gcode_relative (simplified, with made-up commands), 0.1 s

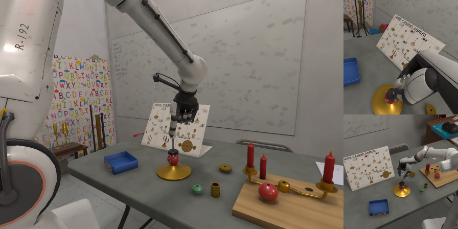R 546 278 191, -18 21 -96, 71 71 2, 10, tips 21 43 176, 23 85 178, 9 62 92, -14 58 82, -30 58 74. Base. Camera 127 -311 378, 57 81 -16, 81 -58 -3

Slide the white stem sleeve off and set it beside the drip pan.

G91 G1 X0.0 Y0.3 Z20.0 A0.0 B0.0 C0.0 S0.0
M100 (middle) 0.1 0.9 -1.0
M100 (ring) -0.9 1.3 0.1
